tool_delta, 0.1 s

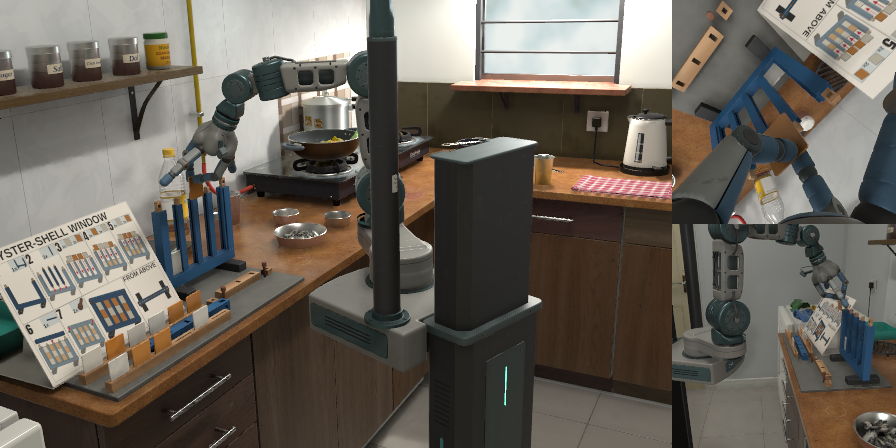R -348 429 1754, -48 86 16, -73 -50 47, 0, tips 0 5 148, 126 0 136, 0 20 158, -127 0 135. Base. Camera 1548, -1 30 95, 100 4 0

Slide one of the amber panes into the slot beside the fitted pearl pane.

R487536514500500500500t500502499i500500500m500492496r500500500 B500500500
